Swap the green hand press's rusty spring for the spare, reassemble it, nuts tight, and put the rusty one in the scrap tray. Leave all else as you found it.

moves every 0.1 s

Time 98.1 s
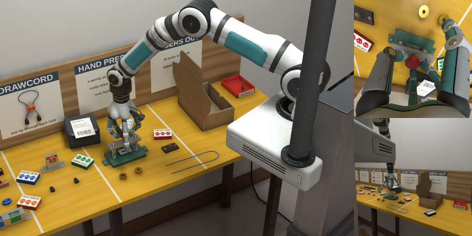C536 R455810657500600500401500511034t500476646i589471645m515520646r485521646l406469643e520677622

R501500500500502500500t500499500m500501500r499500500
R501498500500502500500m500501500r499501500
R502489500t500497500i503499499m502503500r498503500l498499499
R502480498t500492500i509497495m504506500r496506500l492498495
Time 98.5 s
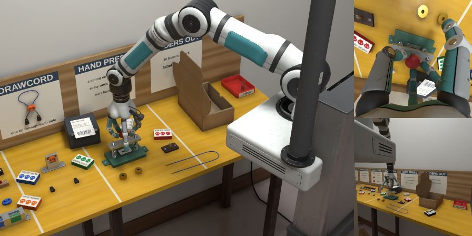C536 R455809657500600500401500514037t500474646i590471644m515522646r484523646l405469643e521676622

R502478486500503500500i513496493l488496491
R501485472500505500500i513496492m503504500r498503500l488496491
R501501462500506500500i511496492l489496491
R501516457500507500500t500501500i512496491m499499500r500499500l491497493
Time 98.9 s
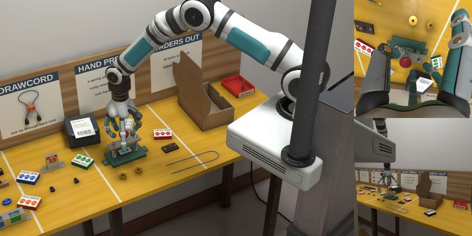C536 R455804646500600500402500520050t500467646i604466636m519527646r480527646l392465634e521669617

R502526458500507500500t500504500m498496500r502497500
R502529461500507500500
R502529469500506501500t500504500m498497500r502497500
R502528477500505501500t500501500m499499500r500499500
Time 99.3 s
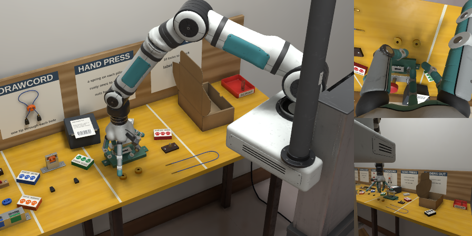C536 R455816630500600500405500530043t500470646i613463629m517523646r482524646l388464630e516674609

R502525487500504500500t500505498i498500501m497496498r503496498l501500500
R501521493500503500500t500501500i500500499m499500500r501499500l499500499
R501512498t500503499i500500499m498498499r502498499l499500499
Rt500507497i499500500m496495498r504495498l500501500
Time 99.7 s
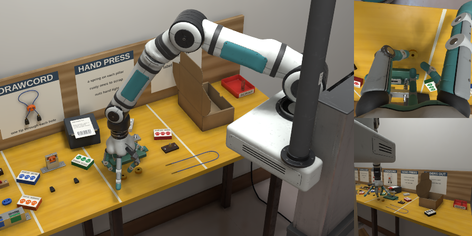C536 R455825626500600500406500534038t500473646i609464633m516522646r484522645l391464632e513680608

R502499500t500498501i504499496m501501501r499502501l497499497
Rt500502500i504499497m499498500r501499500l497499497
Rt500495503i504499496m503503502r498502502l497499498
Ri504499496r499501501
